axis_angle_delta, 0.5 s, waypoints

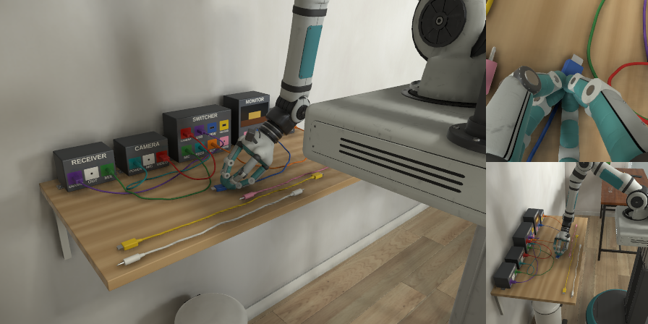R 514 76 937, 16 69 -70, 88 -43 -21, 7, tips 0 -14 147, 6 -3 148, 8 9 147, -1 7 147, -8 -6 146. Base. Camera -161 588 1336, 71 -59 -38, -63 -77 1

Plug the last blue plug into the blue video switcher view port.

position: -0.1 0.1 0.6; rotation: -0.80 0.45 0.40 0.3; gripper: 0.0; thumb: 0.0 0.7 -0.3; index: -1.0 0.4 -0.6; middle: -0.6 -0.7 -0.5; ring: 0.3 -1.0 -0.5; little: 0.7 0.5 -0.4
base: 0.0 0.0 0.0
